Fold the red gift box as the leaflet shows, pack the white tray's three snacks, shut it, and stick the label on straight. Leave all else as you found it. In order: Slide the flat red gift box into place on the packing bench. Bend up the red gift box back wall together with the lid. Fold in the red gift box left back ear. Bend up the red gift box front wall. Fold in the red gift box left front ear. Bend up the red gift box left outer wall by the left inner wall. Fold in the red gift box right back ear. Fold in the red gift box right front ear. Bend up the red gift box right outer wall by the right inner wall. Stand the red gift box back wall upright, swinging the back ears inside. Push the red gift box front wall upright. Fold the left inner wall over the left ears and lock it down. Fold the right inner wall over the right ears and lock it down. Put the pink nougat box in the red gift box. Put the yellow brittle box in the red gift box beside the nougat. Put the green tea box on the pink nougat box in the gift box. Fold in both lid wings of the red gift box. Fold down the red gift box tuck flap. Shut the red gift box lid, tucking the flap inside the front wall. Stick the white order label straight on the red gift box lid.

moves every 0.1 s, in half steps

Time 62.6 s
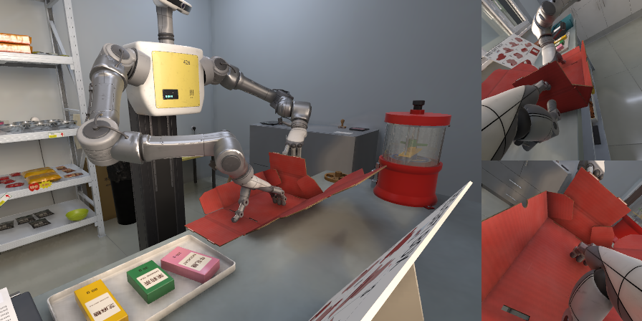C514 R512590440501600499579500561104t506460614i525642612m507643612r488643608e407530429 L550568505500600499533501594000t529409594i529343601m505456570r489459563e556511615

L532446536503492499500
L537432539500494500500i500504505
L526430511i501503503
L503438464500506500500i502500501
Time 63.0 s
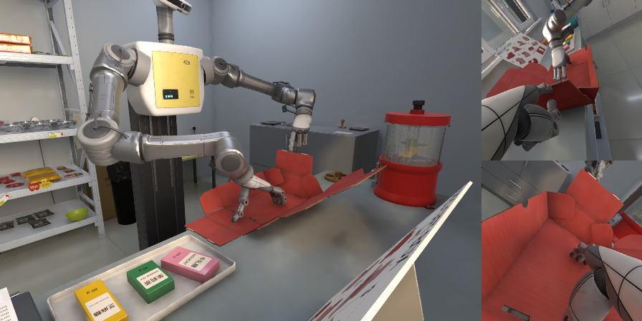C514 R512590440501600499579500561104t506460614i525642612m506643612r488643608e407530429 L557555511500600500530500595000t529409594i529348608m505456570r489459563e558500621

R492508498 L486456428502512501500i501498498
R491470495 L479476419502512501500i500497497
R490436482 L482488437500508500500
R484412464t500501500m500501499 L487492471
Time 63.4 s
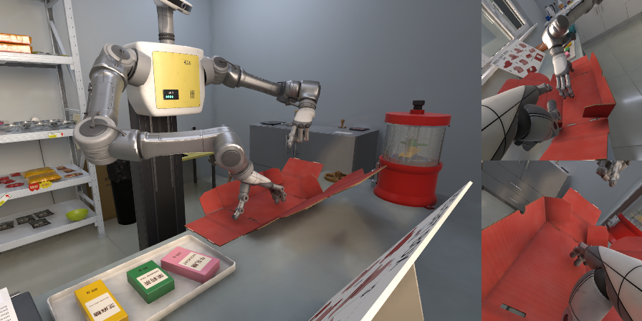C514 R511586439500600500579500562104t506466619i525642612m507634618r488643608e406528426 L554549498499600501536500593000t529409594i529345605m505456570r489459563e561502607

R474414444t500495496m500508495 L491494495
R466430422t500494495m500509494 Li500500499
R464446410m500506496
R464452405
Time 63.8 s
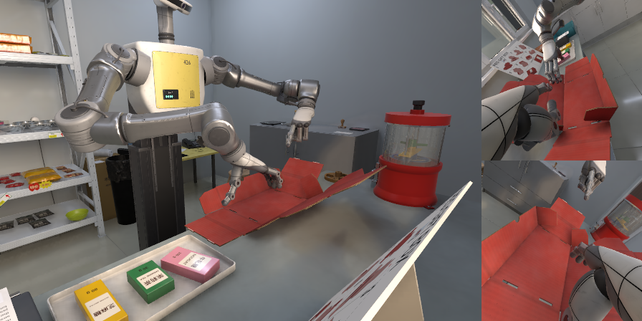C514 R506570425501600499578500562104t506462616i525642612m507641613r488643608e401518419 L553548496500600500537500593000t529409594i529345605m505456570r489459563e561502606

R464450405
R463450407
R465452412
R468458422
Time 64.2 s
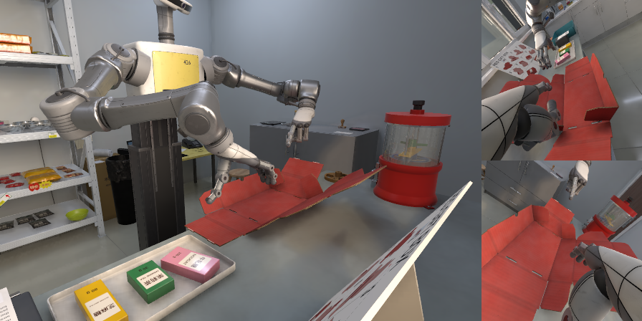C514 R498558403501600500578500562104t506461615i525642612m507642612r488643608e398509415 L553548496500600500537500593000t529409594i529345604m505456570r489459563e561502606

R476470443
R488484474
R496496495
hold
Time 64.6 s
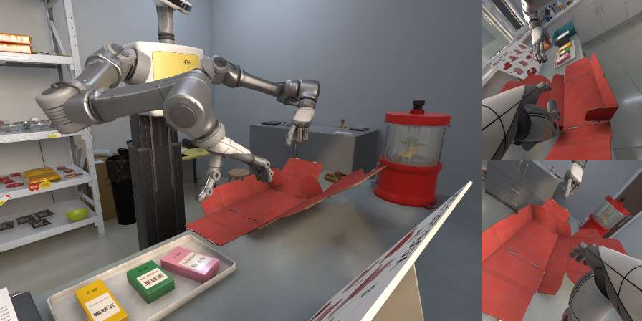C514 R495555395500600500578500562104t506461615i525642612m507642612r488643608e398506414 L553548495500600500537500593000t529409594i529345604m505456570r489459563e561502606

hold
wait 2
R498498503 L498498503
hold
L498498503
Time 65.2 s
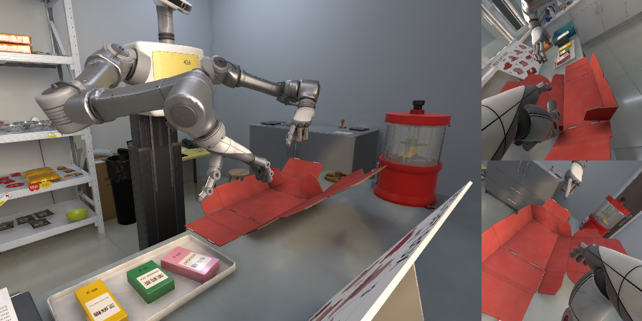C514 R495554396500600500578500562104t506461615i525642612m507642612r488643608e398506414 L553548496500600500537500593000t529409594i529345604m505456570r489459563e561502606

hold
hold
Rt500504505i502496505m499497506r496497506
Rt501512510i503500502m500497506r498497506
Rt502522514i503502500m501496506r500492507
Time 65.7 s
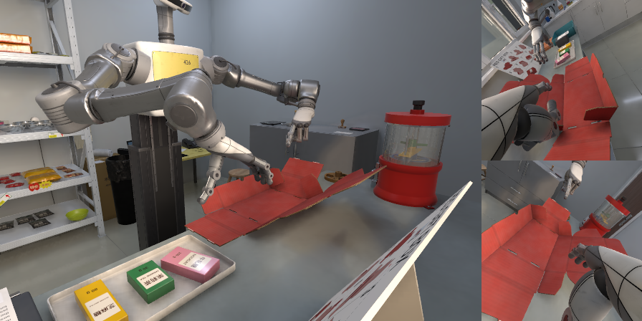C514 R495555396500600500578500562104t506466620i527640615m506640617r486642613e398506414 L553548496500600500537500593000t529409594i529345604m505456570r489459563e561502606

Rt501515509i501505497m501492505r501488507
Rt502519509i500504498m503496506r500487507
Rt504532510i500504498m501487505r497487506
Rt505536508i500504498m498487504r495486505
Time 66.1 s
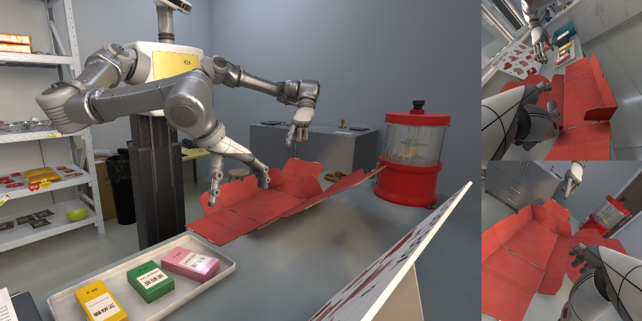C514 R495555396500600500578500562104t510500636i528647611m508629624r485624622e398506414 L553548496500600500537500593000t529409594i529345604m505456570r489459563e561502606

Rt506536503i501504497m495486504r494486504
Rt506536498i501504497m497487503r496486503
Rt506535494i501504497m499486502r499486503
Rt506534489i500503497m500486501r501486502
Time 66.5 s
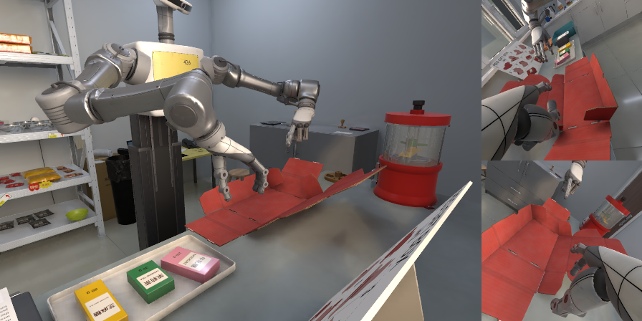C514 R495555396500600500578500562070t518545634i529652607m505611628r481606626e398506414 L553548496500600500537500593000t529409594i529345604m505456570r489459563e561502606

Rt507532485i500503497m500487500r501487501
R500500500500502500500t506526485m500487500r501487500 L495500497t495517519i499519517m500503517r500504517
R498510492499504502500t505521484m500487499r502487499 L478514475500502500500t486563539i496565531m500479556r499484556
R500522481499504502500t504515485m500487498r502487499 L460528450t486567535i496557527m501454562r499458563
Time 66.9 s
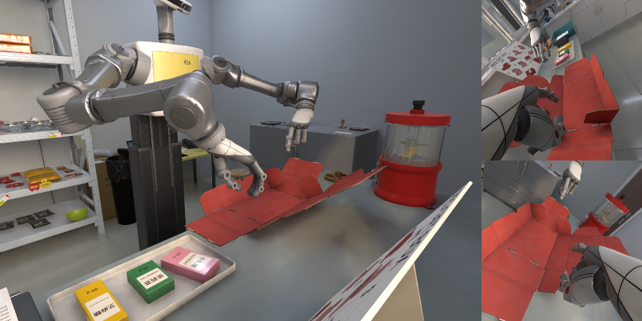C514 R495556394499600500580501561029t525579615i529655604m505594627r483588626e398506414 L551550492500600500538500593008t520444625i527386631m505453609r488458604e561503604

R500530474499506502500t503511486m500488497r502487498 L446538431498502499500t489554519i497536511r499453543
R500530474498506503500t503508487m500488497r502488497 L440540426498502499500t494536504m501473511r500460514
R499528478496506502500t502506486m500488496r502488497 L439540424497502501500t496523501i500497501m501482502r500483503
R499526478496506502500m500489495r501488496 L437542426497502501500t497518499i500493500m500484501r500483501
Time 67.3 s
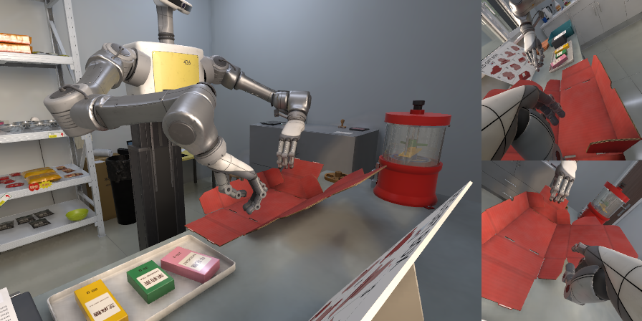C514 R495563389497600499582503557011t528589597i529655604m505578623r485572623e402508415 L539559476499600499539501592072t511493634i525403636m507407635r488409631e559513588

R499526478496508502500t501502495m500489495r501489495 L439546427498504499500t498513499i500490500m500484501r500486500
R502526478499506502500m500490495r501489495 L448554432498504499500t498511500i500490500m500488500r500486500
R500528477499506502500m500490494r502490494 L464572447497504501500t499507500r500490500
R500528477496506502500m501491494r502490494 L481586467497506501500
